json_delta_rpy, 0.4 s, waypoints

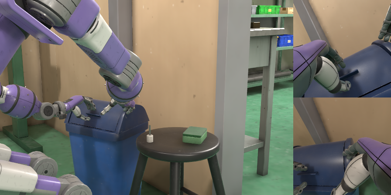R 570 319 498, -14 72 -68, 98 20 0, 96, tips 15 -12 123, 21 106 124, 5 105 125, -13 107 122. L 531 453 463, 75 8 -66, -63 -23 -75, 34, tips 15 -23 124, 21 -72 125, 4 -71 126, -12 -72 122. Camera -204 -940 878, 58 78 -22, 80 -60 -1

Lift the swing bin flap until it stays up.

{"right": {"position": {"x": -1.5, "y": -0.8, "z": -4.1}, "rotation": {"roll": -0.4, "pitch": 0.9, "yaw": 0.1}, "thumb": {"thumb_x": -0.1, "thumb_y": 0.0, "thumb_z": 0.0}, "index": {"index_x": 0.0, "index_y": -0.1, "index_z": 0.0}, "middle": {"middle_x": -4.0, "middle_y": 6.0, "middle_z": 0.0}, "ring": {"ring_x": 0.0, "ring_y": -0.1, "ring_z": 0.0}}, "left": {"position": {"x": 17.5, "y": 2.9, "z": -10.4}, "rotation": {"roll": -0.1, "pitch": 0.6, "yaw": 0.0}, "grip": 0.21, "thumb": {"thumb_x": 0.1, "thumb_y": -6.8, "thumb_z": 0.0}, "index": {"index_x": 0.0, "index_y": 8.0, "index_z": 0.0}, "middle": {"middle_x": 0.0, "middle_y": 7.9, "middle_z": 0.0}, "ring": {"ring_x": 0.0, "ring_y": 7.9, "ring_z": 0.0}}}
